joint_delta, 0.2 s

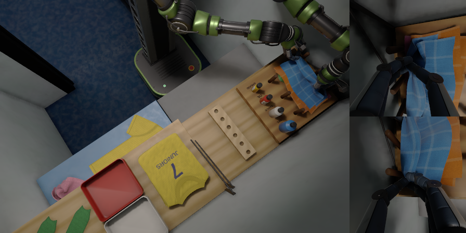R joints -42 31 69 34 -40 110, 623 297 402, 52 30 -80, 3 -94 -33, 0, tips 0 -7 146, 12 4 147, -12 4 148. L joints 7 55 39 24 -91 70, 795 301 406, 23 28 -93, -14 -94 -31, 0, tips 0 5 145, 12 1 146, -12 -5 147. Torso joints 815. Base. Camera 700 -405 1376, -16 10 -98, 57 82 0

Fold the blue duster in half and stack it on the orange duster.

R501499504499497501500t500524486i500483491m500480489 L500496510502496502500t500479488i500514493m500517491 B500500500
